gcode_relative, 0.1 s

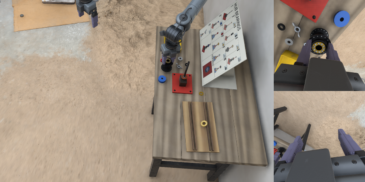R 578 -93 1096, 0 0 -100, 0 -100 0, 94. L 347 276 899, 0 0 -100, 89 -46 0, 41. Base. Camera 1227 813 2153, -41 -35 -84, -70 72 5

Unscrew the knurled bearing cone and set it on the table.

T2 G91 G1 X-0.2 Y-0.3 Z-1.1 A0.0 B0.0 C0.0 S1.2
